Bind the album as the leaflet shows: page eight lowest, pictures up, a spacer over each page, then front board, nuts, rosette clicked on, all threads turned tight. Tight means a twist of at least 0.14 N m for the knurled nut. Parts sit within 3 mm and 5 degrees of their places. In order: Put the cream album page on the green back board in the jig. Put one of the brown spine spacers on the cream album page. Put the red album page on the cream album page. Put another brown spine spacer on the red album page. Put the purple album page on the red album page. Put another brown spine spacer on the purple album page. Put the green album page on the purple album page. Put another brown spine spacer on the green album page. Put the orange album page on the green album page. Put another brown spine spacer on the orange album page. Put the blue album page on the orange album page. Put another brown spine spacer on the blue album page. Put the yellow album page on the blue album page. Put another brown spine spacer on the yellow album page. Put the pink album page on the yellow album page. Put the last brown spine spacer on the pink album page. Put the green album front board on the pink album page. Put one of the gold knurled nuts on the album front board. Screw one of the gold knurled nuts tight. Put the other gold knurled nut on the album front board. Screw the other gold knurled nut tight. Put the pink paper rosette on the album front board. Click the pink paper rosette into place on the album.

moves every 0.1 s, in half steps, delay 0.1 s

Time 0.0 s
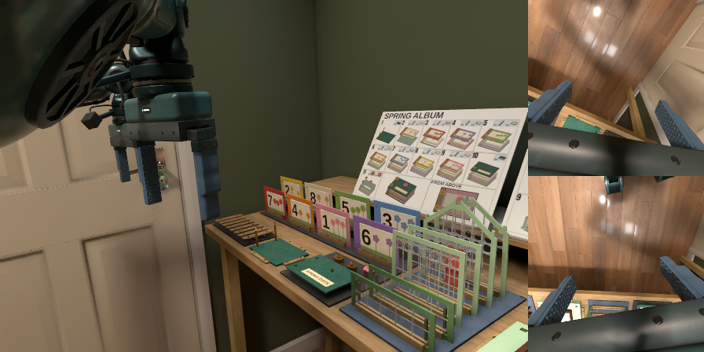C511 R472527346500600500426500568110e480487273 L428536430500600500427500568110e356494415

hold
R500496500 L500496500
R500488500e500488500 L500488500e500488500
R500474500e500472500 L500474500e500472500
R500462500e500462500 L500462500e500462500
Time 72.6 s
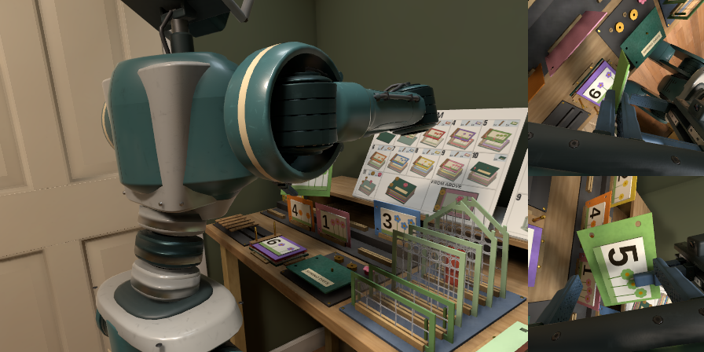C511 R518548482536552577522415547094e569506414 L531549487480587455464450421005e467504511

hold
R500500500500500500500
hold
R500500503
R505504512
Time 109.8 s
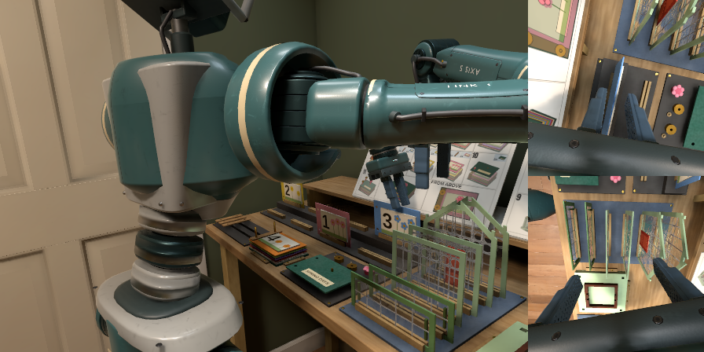C511 R575539403500600500570500571094e584506331 L583571460521594473414504449026e497514482

L500546500499498499474
L500528500
L500510500501500499500
hold
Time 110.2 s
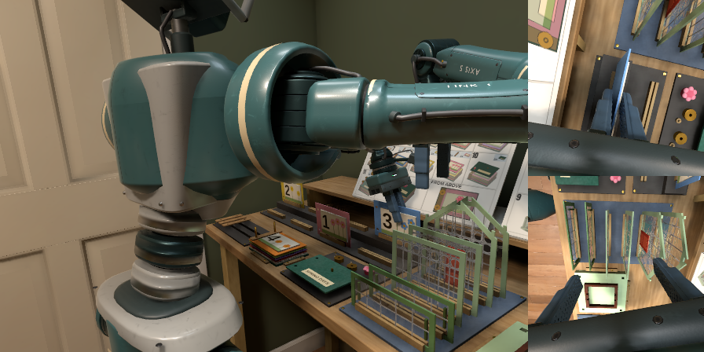C511 R575539403500600500570500571094e584506331 L583579460521594473414505449007e497519480

L500500500
hold
L500498500
L500482500
L500460500
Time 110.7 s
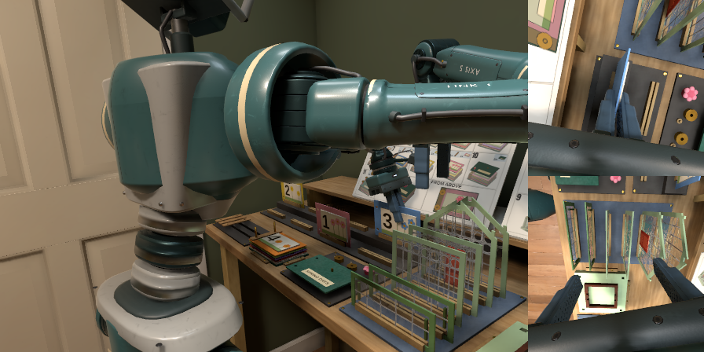C511 R575539403500600500570500571094e584506331 L583579460522594473414505449005e497519481

L500432500
L499416501
L497410503499500501500
L492412503497498503500
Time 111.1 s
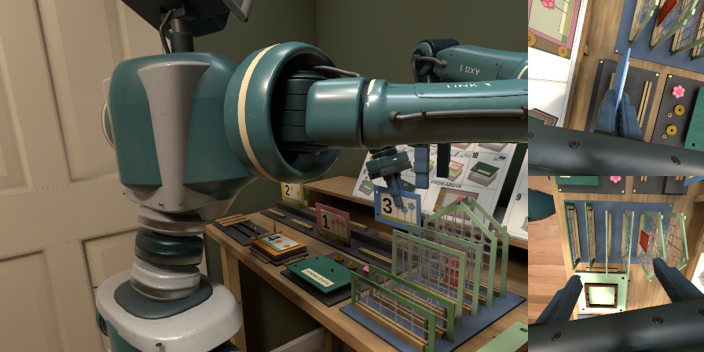C511 R575539403500600500570500571094e584506331 L583566460522594473414505449005e497512483

L472434513493492507500
R499500501501500499500 L450464525488484511500
R488502516506498497500 L434484535485478514500
R478504534511496494500 L425494538482476516500
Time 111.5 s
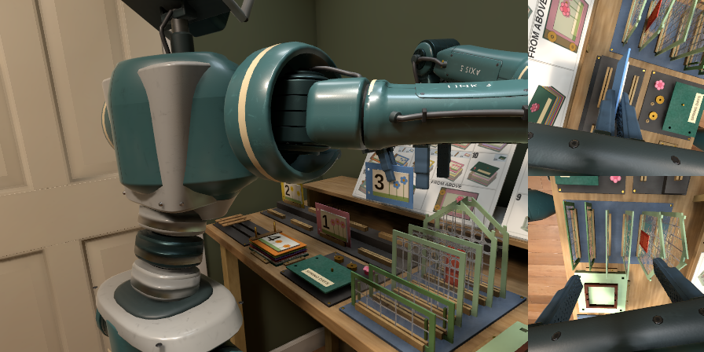C511 R575539403500600500570500571094e584506331 L577551463519593470418499443005e493506490

R462508554516494488500 L421498539481476518500
R450510571522492485500 L423498541480476517500
R445512582525490485500 L423498541481476515500
R445510588526490483500e517508577 L424498539482476516500
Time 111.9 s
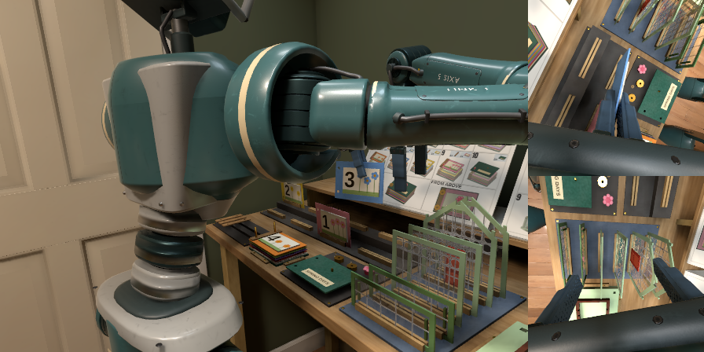C511 R568541414508599512566486574094e586508339 L560550472515591460431481430005e479509504

R447508595526490483500 L424498539481474518500
R449506602526490483500 L424498539481476518500
R444508601527490482500 L427498539482476516500
R440510594527490482500 L432496536484478515500
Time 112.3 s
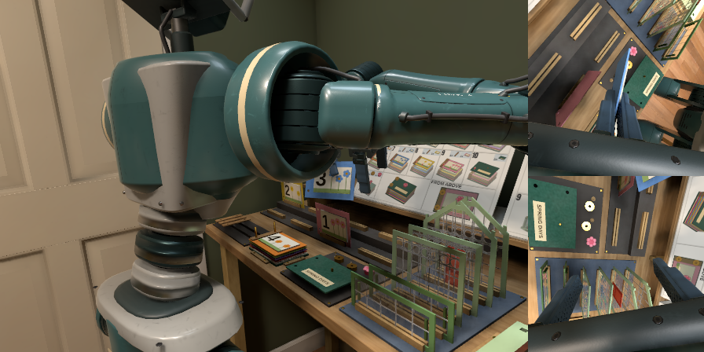C511 R556543435519593532557463573094e589510359 L543550480512586450449463423005e463512513

R436512583526490483500 L446496527486484512500
R435512576526490483500 L461498519490488508500
R434510567527492482500 L481500509496494504500
R434508561529492483500
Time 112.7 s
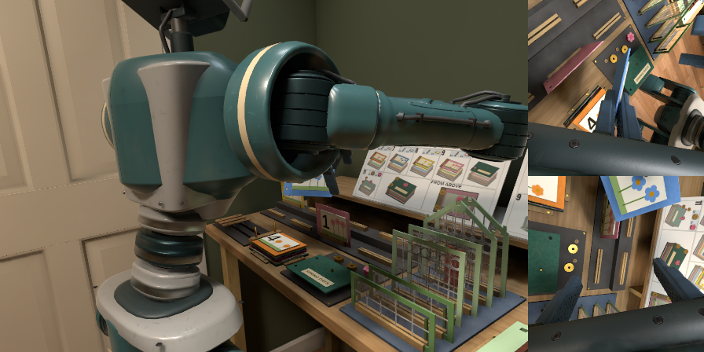C511 R542545454528582551545442568094e586515382 L531549486512582444463451421005e450513517

R437508567528490484500e464506578
R439506577526490483500e458480586 L501500499500500500500
R439504580525490482500e456448587 L500500500
R443506572523490483500e453440579
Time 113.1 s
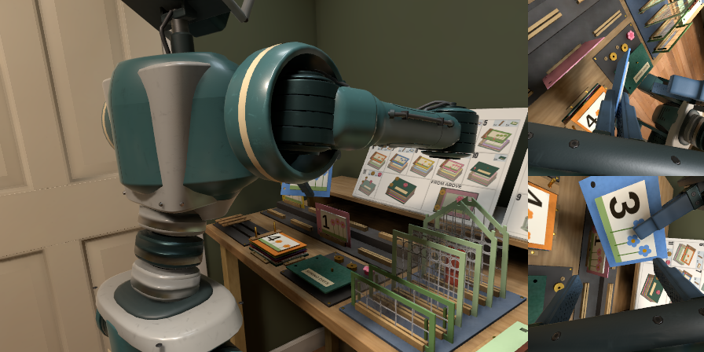C511 R528547469534565568533424556094e578515401 L531549486512582443464450421005e450514517

R456504557519492488500e456450560
R471502541514494491500e465464541
R487500521e481476521
hold
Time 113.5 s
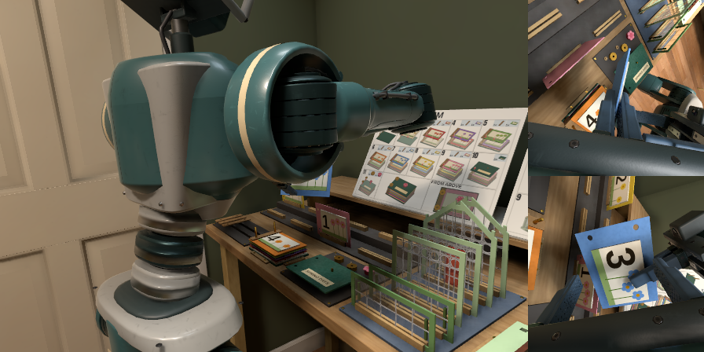C511 R518548482536551578521414546094e568505415 L531549487512581443464450421005e450514517

hold
hold
R505506512501500501500
R508512524
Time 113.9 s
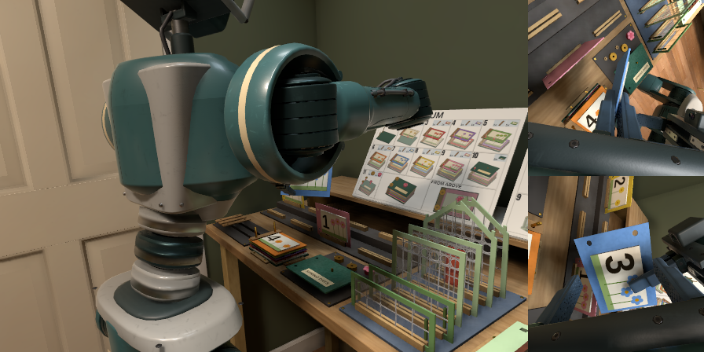C511 R518548483536550579520414546094e567504416 L531549487512581443464450421005e450514517

R510514525501502501500
R508512521
R505510515
R505506510500500500460
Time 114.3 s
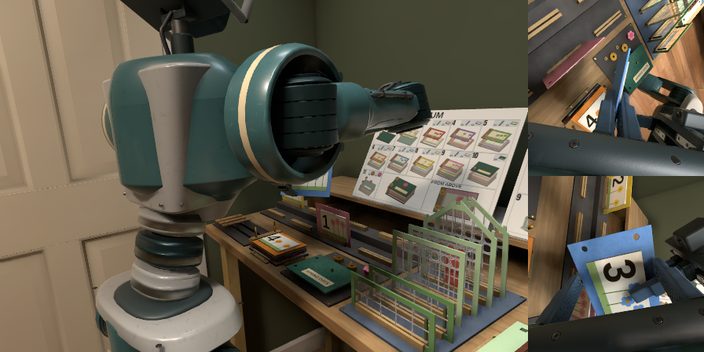C511 R519550488536550579522413545094e567505416 L531549487512581443464450421005e450514517

R505504507500500500460
R502502504500500500460
R500502500500500500460
R500502500500500500460
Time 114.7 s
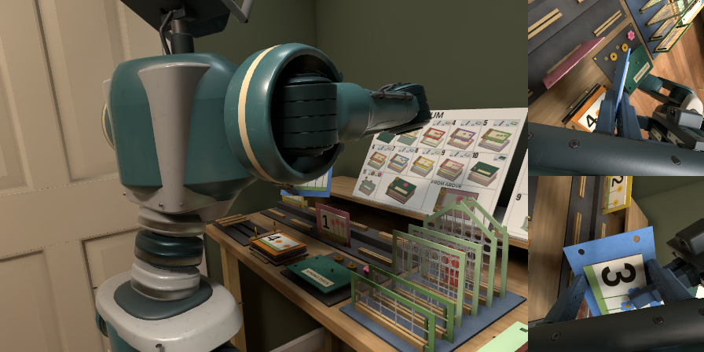C511 R520551490536549579522413544076e567506416 L531549487512581443464450421005e450514517

R500500500500500500490
R500500500500500500490
R500500500500500500490
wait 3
L500498500500500500521
L500498503
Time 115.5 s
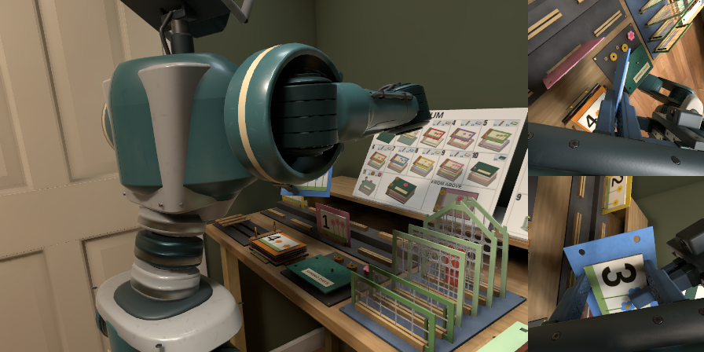C511 R520551490536549579521413544071e567506416 L531549487512581443464450421005e450514517

hold
L500498503
L496484510
R500500500 L494468522
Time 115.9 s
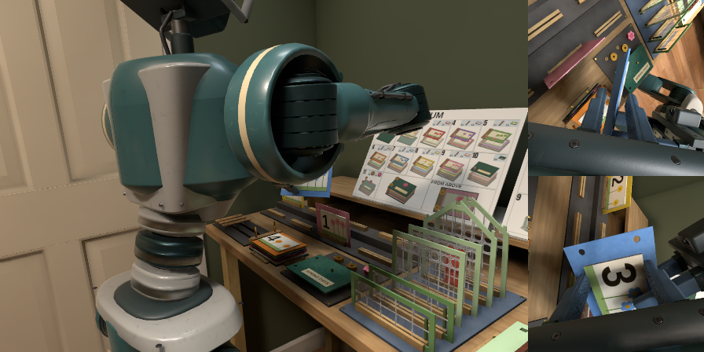C511 R520551490536549579522413544071e567506416 L531549487512581443464450421026e450514517

L489452539501502501500
R500502500499500501500 L480450552506506503500
R497506497493502505500 L464480567519520503500
R493512493488508511500 L449514575532532507500
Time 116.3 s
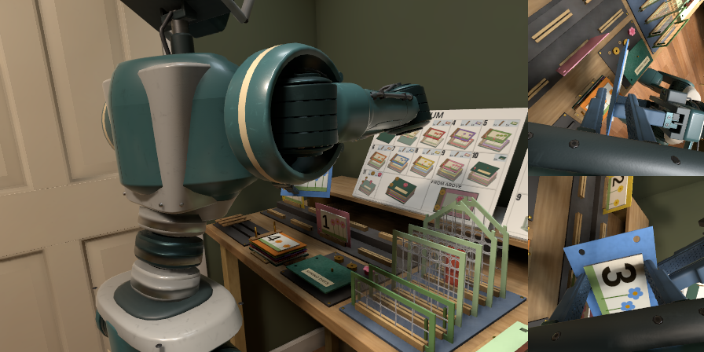C511 R520552489536550578522414545071e567506416 L527539497509584446461453421026e449509518

R485520489480514517500 L440532578536538508500
R482528487474518523500 L437536578536538508540
R479530484472520526500 L437542573534534507540e469488507
R477532484470520527500 L437546564529530504540
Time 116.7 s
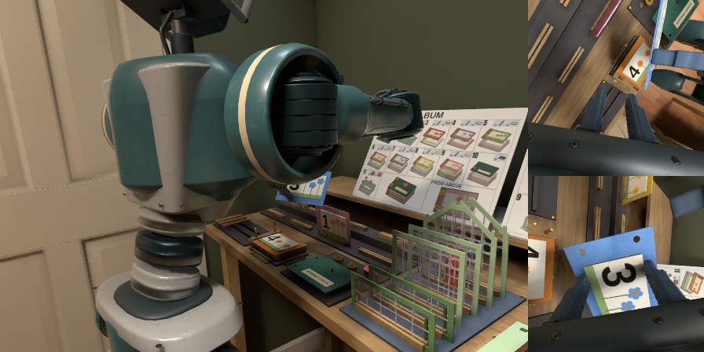C511 R517557487536567565540426555071e565509418 L514546514493595470442471424031e446505519

R478532483467520527500 L435550554524528500540
R476532481467520527500 L434556546518522498540
R476530481469520526500 L432564536514518496540
R475530483470520527500 L431568529508514494540
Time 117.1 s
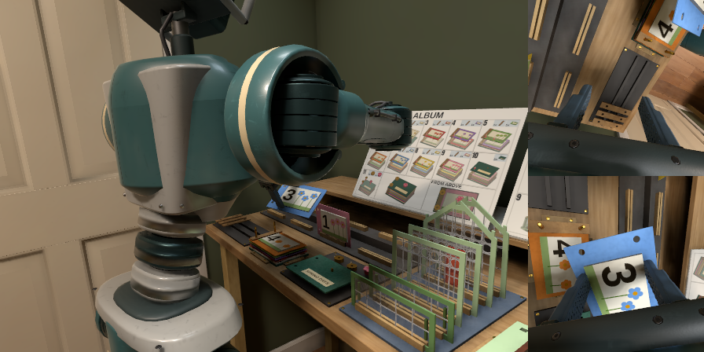C511 R512564483527587541562451562071e561515420 L499558525489599488428483433067e434506520

R475530483470522527500 L432568525507512493538
R475528483469522526500 L430570523507512493500
R474526482469520526500 L430572523507512493500
R474526484470520527500 L430570523507512493500
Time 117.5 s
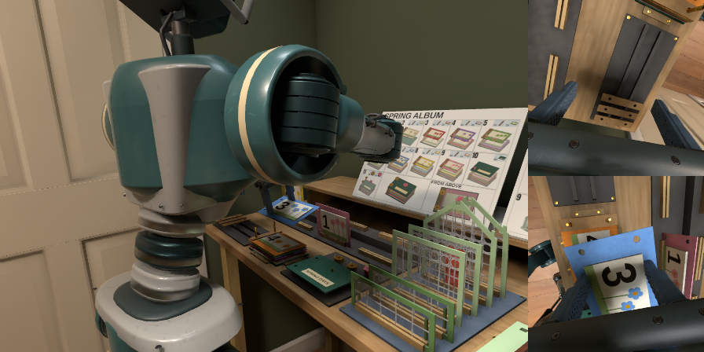C511 R506570479513598516579480559071e557521422 L484573531493600494421491440103e417511518

R477532493478516521500 L433568523507512493500
R482536502486510512500 L437564522505512491500
R486538509 L450550517504510493500
R489536515499500501500 L465534512504506496500
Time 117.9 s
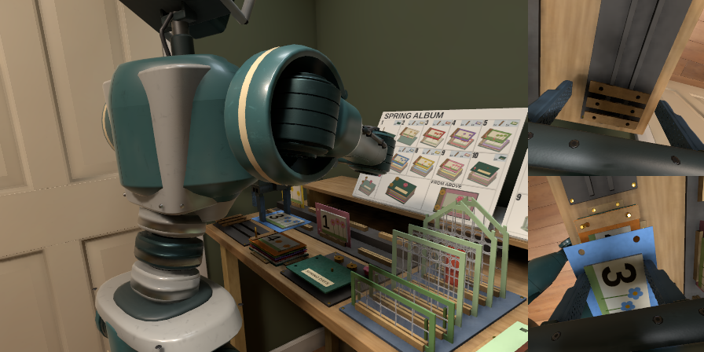C511 R501577478500600500586500552071e553527423 L470588535499600499415498447110e403513514

R496522510 L483518504
hold
R500500500 L500500500
hold
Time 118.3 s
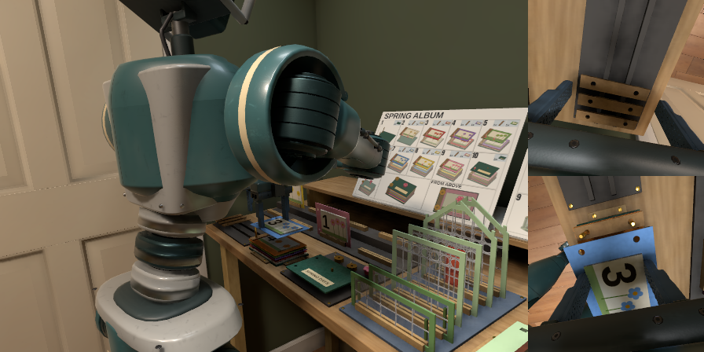C511 R500581480500600500586500552071e550529424 L466591536500600500414500449110e399514512

R499500501
R495504509
R491508516
R489508515501502499500
R492506512
